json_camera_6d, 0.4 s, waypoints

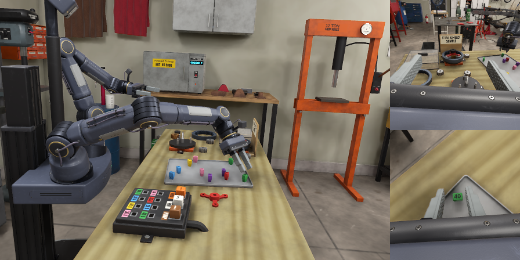R 192 142 1136, 44 87 -22, -67 15 -72, 35. L -218 -198 1551, 96 18 -21, -25 28 -92, 110. Base. Camera 472, 5 -97 -25
{"right": {"position": [0.192, 0.142, 1.136], "rotation": [0.596, -0.464, -0.655, -0.675, 0.153, -0.722], "gripper": 0.035}, "left": {"position": [-0.218, -0.198, 1.551], "rotation": [0.104, -0.942, -0.319, -0.253, 0.285, -0.925], "gripper": 0.110}, "base": [0.000, 0.000, 0.000]}

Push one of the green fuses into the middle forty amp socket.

{"right": {"position": [0.191, 0.170, 1.138], "rotation": [0.605, -0.466, -0.646, -0.661, 0.158, -0.734], "gripper": 0.035}, "left": {"position": [-0.218, -0.198, 1.551], "rotation": [0.102, -0.942, -0.319, -0.254, 0.285, -0.924], "gripper": 0.110}, "base": [0.000, 0.000, 0.000]}
